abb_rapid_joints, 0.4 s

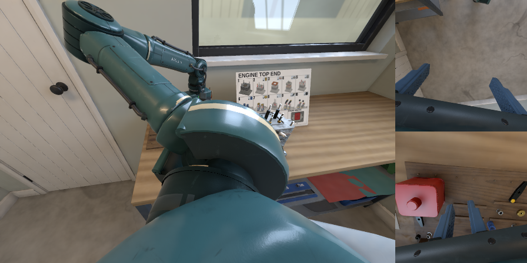R joints 119 17 95 112 -113 -67 -74, 161 -585 118, -1 0 -100, 77 64 -1, 25. L joints 114 18 -99 80 -67 93 -119, 488 53 225, 0 0 -100, 0 100 0, 110. Torso joints 367. Base. Head -77 40. Camera 48 -83 455, 17 -75 -64, -98 -22 0
T_ROB_R: MoveAbsJ [119.0,17.3,94.8,112.0,-112.5,-67.5,-73.6], vmax, fine, tool0;
T_ROB_R: g_MoveTo 24.7;
T_ROB_L: MoveAbsJ [113.9,17.9,-99.0,80.2,-67.5,92.6,-119.0], vmax, fine, tool0;
T_ROB_L: g_MoveTo 110.0;
Set_torso [367.3];
Set_base [0.0,0.0,0.0];
Set_head [-77.4,39.9];

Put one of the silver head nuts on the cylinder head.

T_ROB_R: MoveAbsJ [111.9,13.4,105.7,103.2,-107.9,-65.5,-64.7], vmax, fine, tool0;
Set_base [0.0,0.1,0.0];
Set_head [-77.2,39.9];
